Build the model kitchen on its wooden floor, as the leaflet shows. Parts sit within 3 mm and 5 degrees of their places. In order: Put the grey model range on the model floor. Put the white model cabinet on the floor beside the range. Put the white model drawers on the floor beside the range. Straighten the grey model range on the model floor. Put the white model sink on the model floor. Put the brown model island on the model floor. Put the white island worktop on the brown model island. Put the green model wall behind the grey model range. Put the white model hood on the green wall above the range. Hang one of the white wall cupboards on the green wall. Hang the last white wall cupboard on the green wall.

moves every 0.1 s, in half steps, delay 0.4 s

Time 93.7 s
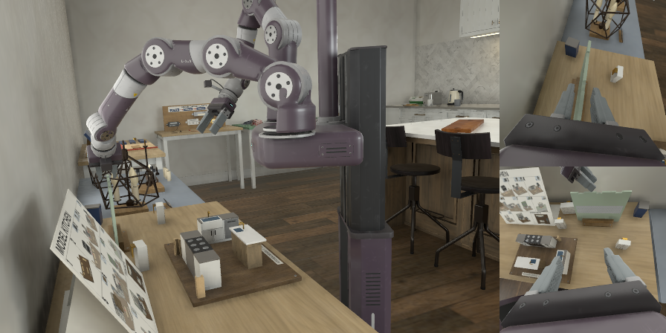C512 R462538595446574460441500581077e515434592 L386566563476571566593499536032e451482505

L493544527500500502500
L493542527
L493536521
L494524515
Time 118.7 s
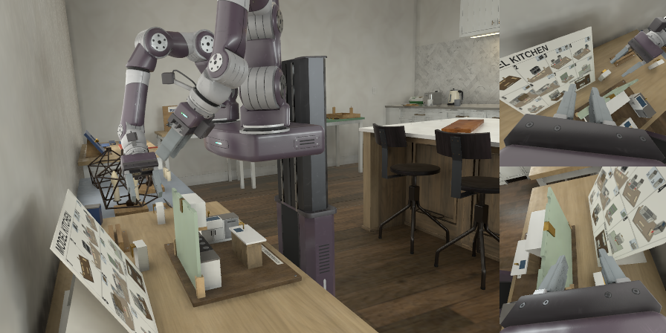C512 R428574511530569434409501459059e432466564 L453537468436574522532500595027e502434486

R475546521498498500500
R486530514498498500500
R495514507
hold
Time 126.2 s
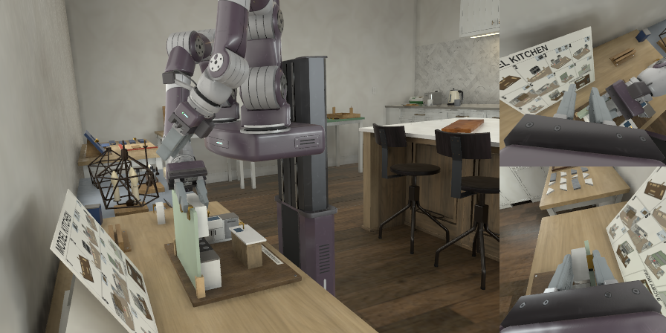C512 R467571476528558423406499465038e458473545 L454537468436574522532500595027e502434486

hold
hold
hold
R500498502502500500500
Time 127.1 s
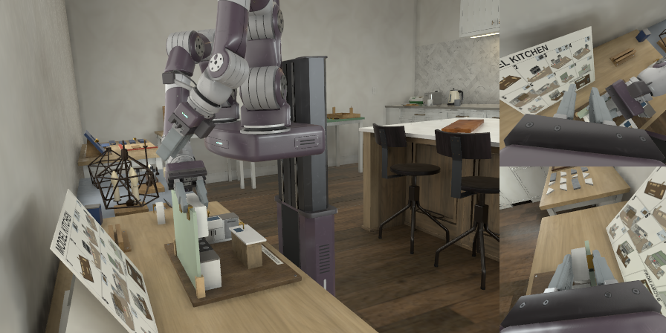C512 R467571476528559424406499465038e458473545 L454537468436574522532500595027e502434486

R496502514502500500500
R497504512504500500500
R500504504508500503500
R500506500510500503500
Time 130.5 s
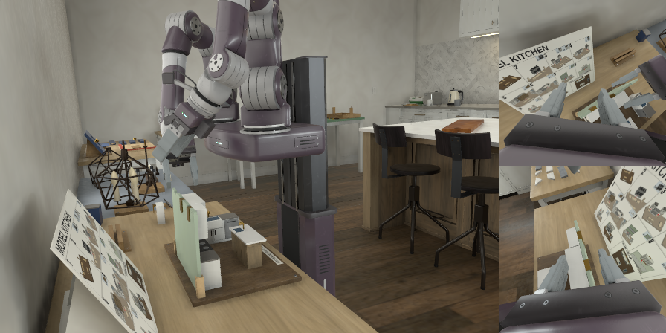C512 R456561497519568429403500474058e456456560 L454537468436574522532499595059e502434486

hold
R478486548502512502500 L502500500
R454472593502522502500 L502500498
R444466614502526502500e487454571 Le500500500
R442470616504528500500
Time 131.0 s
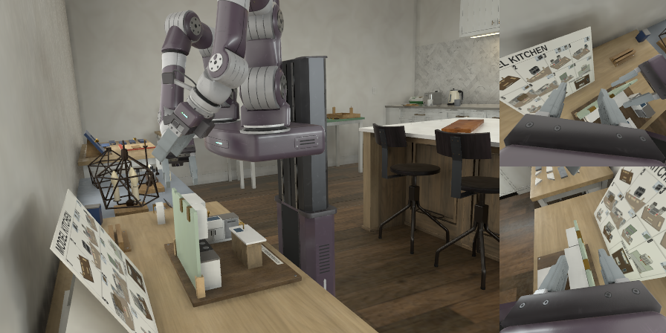C512 R456561497519567429403500475058e456456560 L454537468436574522532499595059e502434486

R440472614506528501500
R440474614506528501500
R442472612504528500500
R442472612504528498500
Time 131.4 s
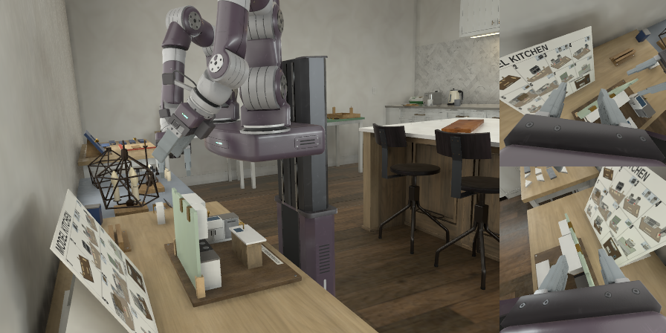C512 R448556512509568427401499487058e455450571 L454537468436574523532499595059e502434486

R440472612504528498500
R440472614506528499500
R440472614506528499500
R440472612506526499500
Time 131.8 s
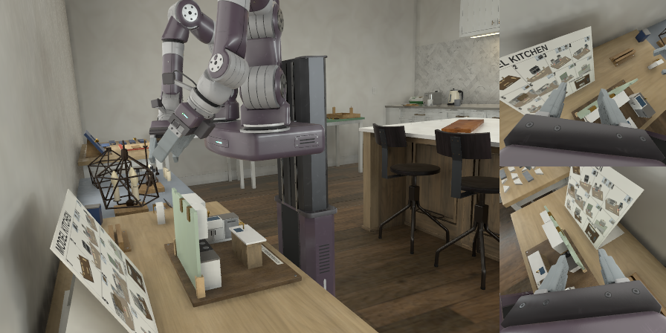C512 R436550536495570429400499507058e455442586 L454537468436573522532499595059e502434486

R440472612504526500500
R445474606504526498500
R453478591504522498500
R463482572504518498500
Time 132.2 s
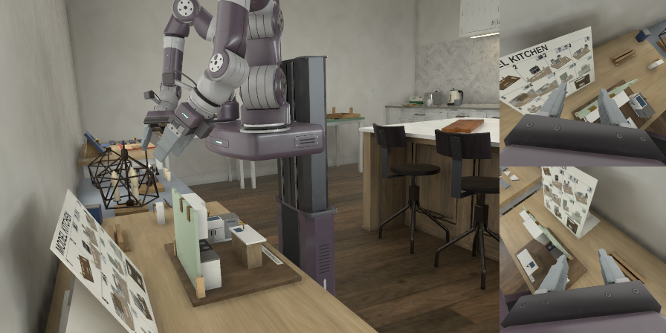C512 R423544559482572433403500526058e456436598 L454537468436574522532499595059e502434486

R474486551504514500500
R482490536502510500500
R490494519
Re502500502 L500500502e498496496
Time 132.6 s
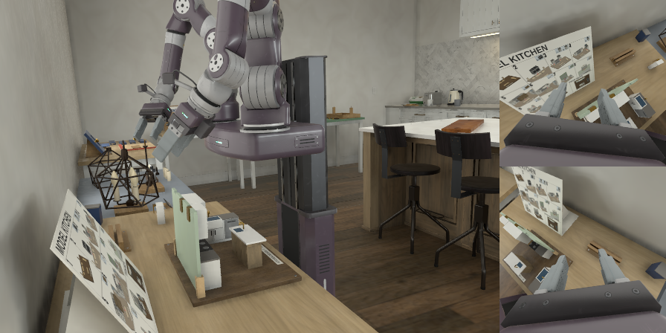C512 R412538581471573438409500542058e456433606 L454537468436574522532499595059e502434486

R500500500502500500500e504500498 L496504516500502500500e493496493
R502500500 L492512533500506500500
L483524556500512500500
L476534578500516500500
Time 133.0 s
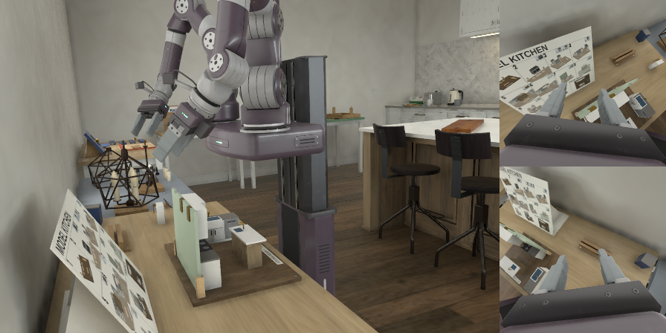C512 R408536589467574441413500549058e456432608 L454537468436574522532499595059e502434486

L470540599500518500500
L466546613500520500500e452526512
L465550621500522500500e438532515
L465550621500522500500e434538528
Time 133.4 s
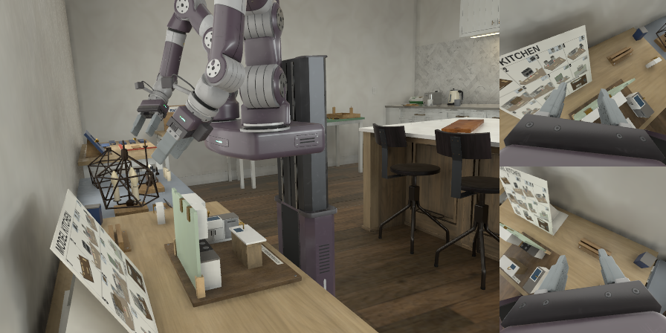C512 R408536589467574442413499549058e457432608 L452540475437574525536499593059e500434485

Re485492508 L467550623500524502500e465524522
L467550621500524502500e437548555
L467550623500522502500
L467552623502522500500
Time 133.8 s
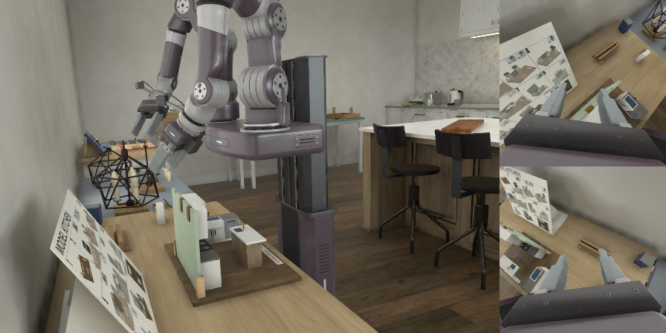C512 R408536589467574442413499549058e457433607 L445550497442574533549500587059e490440488

L467548619502522500500
L467548619502522502500
L467548621502524502500
L469550621502524500500
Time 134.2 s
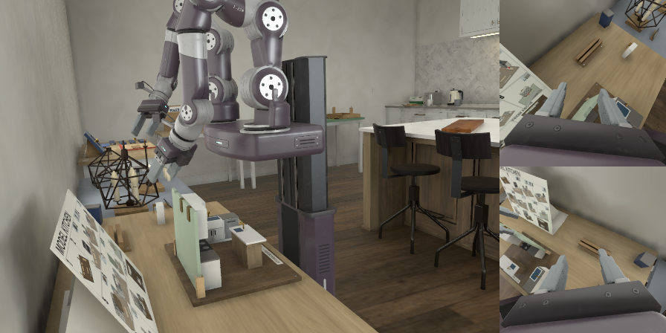C512 R408537589467574442413499549058e456432608 L438561522448575542563500578059e477449500

L467550619502524500500
L467548619502522502500
L467548619502522502500
L470548617502522502500
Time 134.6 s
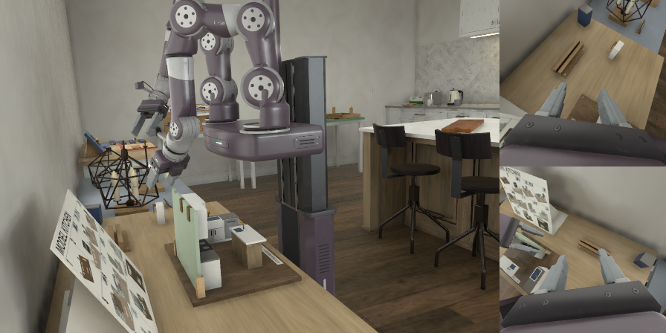C512 R408536589467574442413499549058e456432608 L431572546456575549575500567059e467460516

L468548617502524500500
L468544617502524500500
L466540615502522500500
L467536609500520500500
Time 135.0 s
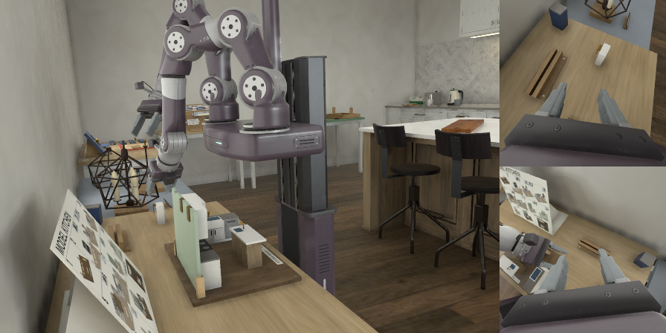C512 R408537589467574442413499549058e456432608 L424583571464575556584500554059e460473532

L471528593498518500500
L477520576500514502500
L483512554500510502500
L488508535500506500500
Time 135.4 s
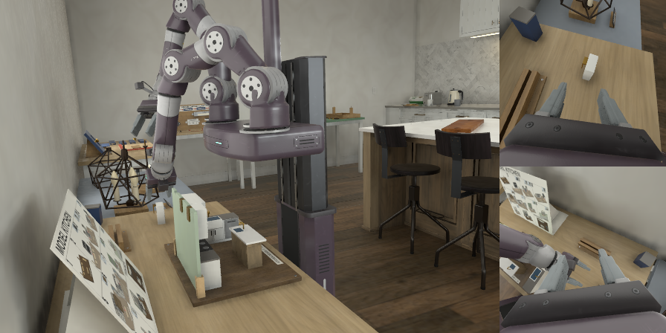C512 R408537589467574442413499549058e456432608 L418592593473575561591500541059e455487545

L492502517500504500500
hold
hold
hold
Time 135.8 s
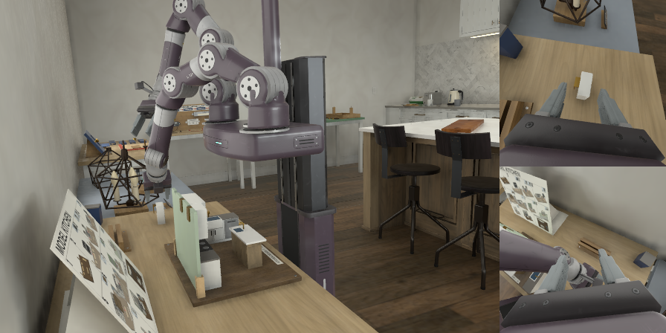C512 R408537590467574442413499549058e456432608 L412599611481576563596500529059e452496553

hold
hold
R505500495 L504498497
L505498495
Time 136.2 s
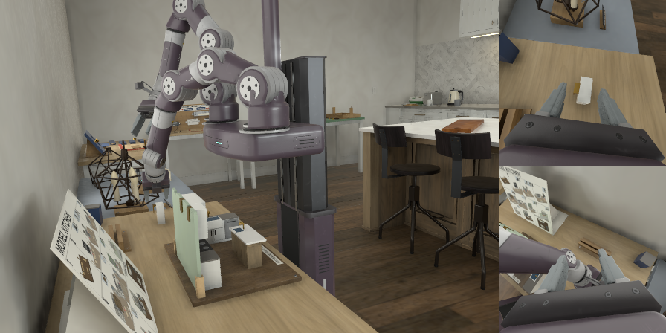C512 R408537589467574442413500549058e456432608 L411600615483576563596500527059e451498554

hold
hold
hold
R502498498 L501512508
L498524518
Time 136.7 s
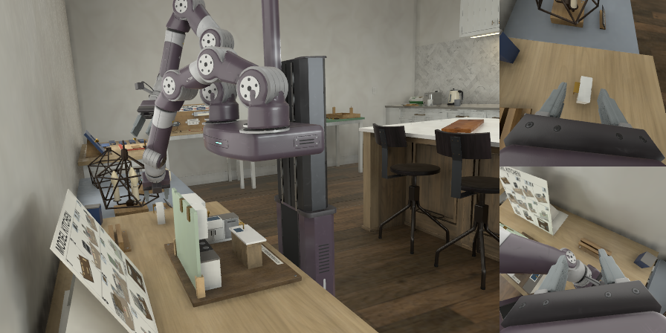C512 R408537589467574442413500549058e456432608 L411599614482576563596500527059e451498554

L497534524498502502500
L495536524
L498530518
L499520512
L499510506502498500500
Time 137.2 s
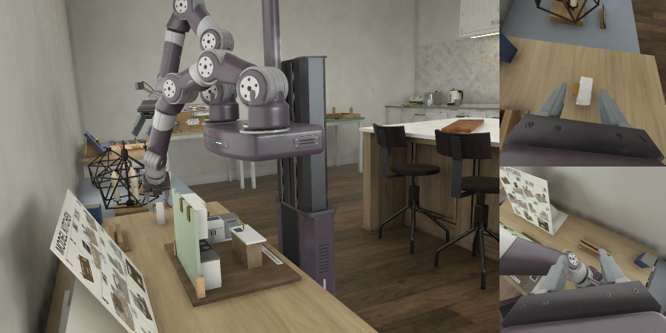C512 R408537589467574442413499549058e456432608 L411602616483576563596500527059e451501555

hold
hold
L502496498500500500469
hold
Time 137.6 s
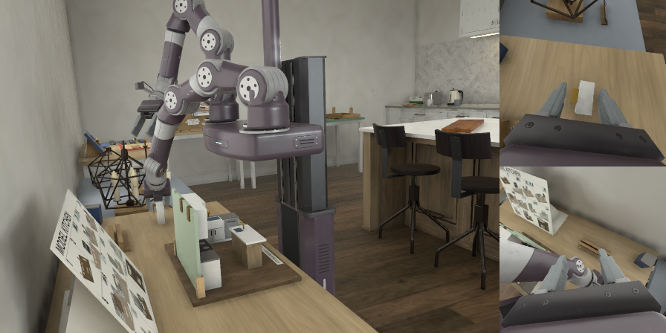C512 R408537589467574442413500549058e456432608 L410609620483576562597500526059e451509558

hold
hold
L502498498
hold
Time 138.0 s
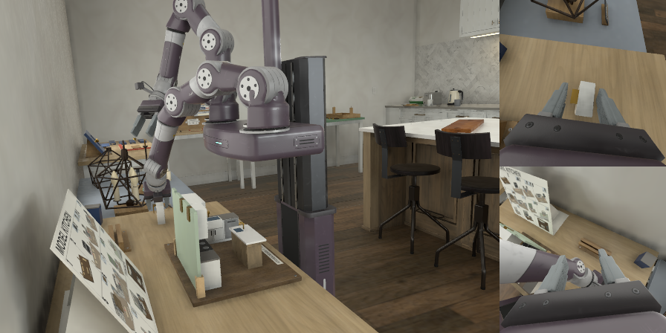C512 R408537589467574442413500549058e456432608 L410609621483576563596500527039e452510558

hold
L505482495
L510468485
L523458460502498502500
L536458434504498500500
L547452411504498500500
L555448396
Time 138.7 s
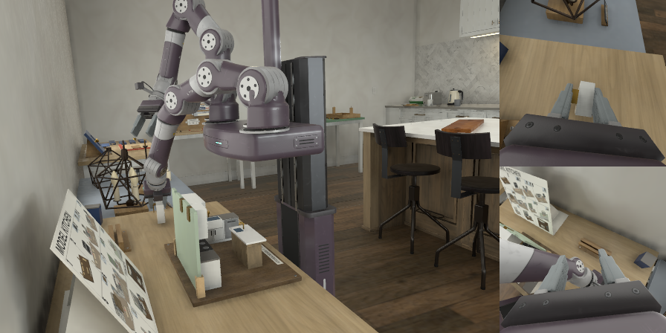C512 R408537589467574442413500549058e456432608 L410607620482576563596500527038e452508557

L556446390502500500500
L556446390
L554446390
L556444390
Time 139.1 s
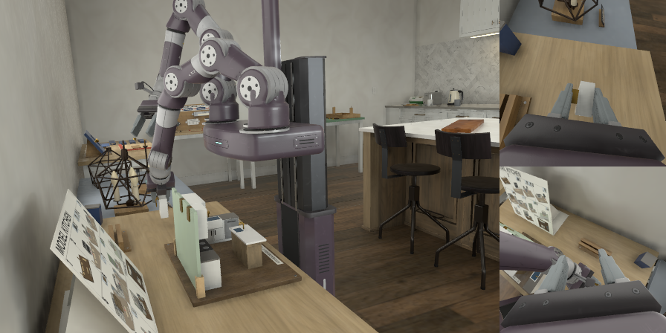C512 R408537589467574442413500549058e456432608 L417598606480574564596501529038e454495551

L556446390
Re502500500 L556446390500500500500e515438425
L556446390502500500500
L555444392
